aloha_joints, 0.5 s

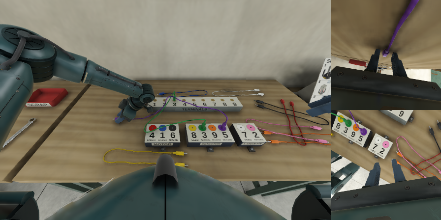R joints 118 100 -88 118 109 -99 -19, 326 -415 214, 26 24 -93, 67 -74 0, 30. L joints 106 13 -133 92 92 -95 -17, 458 226 17, -1 72 -69, -100 -2 0, 30. Torso joints 350. Base. Head 0 46. Camera 110 0 429, 70 0 -72, 0 -100 0
[1.845, 0.233, -2.327, 1.604, 1.604, -1.657, -0.301, 0.27, 2.068, 1.744, -1.528, 2.053, 1.895, -1.736, -0.329, 0.27, 0.350, 0.000, 0.000, 0.000, 0.000, 0.798]

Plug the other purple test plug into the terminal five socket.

[1.838, 0.231, -2.330, 1.599, 1.600, -1.655, -0.301, 0.00, 2.067, 1.743, -1.529, 2.053, 1.895, -1.735, -0.328, 0.27, 0.349, 0.000, 0.000, 0.000, 0.002, 0.797]
